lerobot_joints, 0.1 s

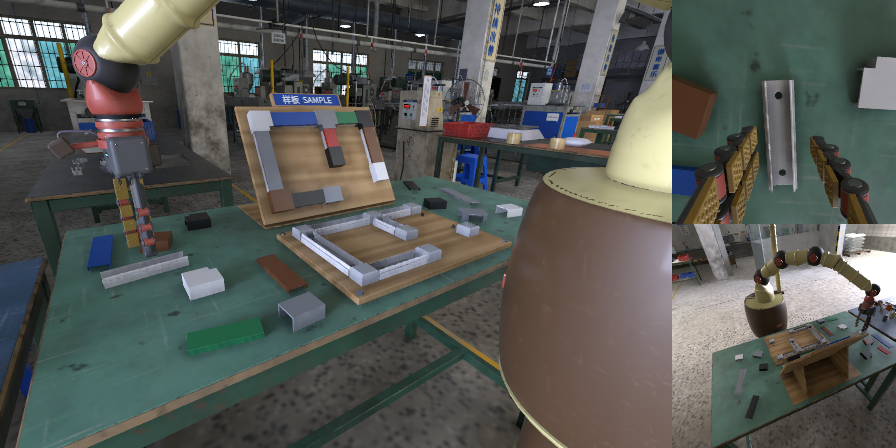R joints -31 56 19 49 0 57 129, 703 408 66, -1 0 -100, -99 14 1, 52. Torso joints 287. Base. Camera 98 597 307, 61 -71 -36, -75 -66 2
{"j1.pos": -31.1, "j2.pos": 56.1, "j3.pos": 18.6, "j4.pos": 48.6, "j5.pos": 0.3, "j6.pos": 57.0, "j7.pos": 129.3, "grip.pos": 39, "t1.pos": 286.7, "forward.pos": 0.0, "left.pos": 0.0, "turn_left.pos": 0.0}

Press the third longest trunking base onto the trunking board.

{"j1.pos": -31.1, "j2.pos": 56.2, "j3.pos": 18.6, "j4.pos": 48.3, "j5.pos": 0.4, "j6.pos": 56.2, "j7.pos": 129.3, "grip.pos": 39, "t1.pos": 286.8, "forward.pos": 0.0, "left.pos": 0.0, "turn_left.pos": 0.0}
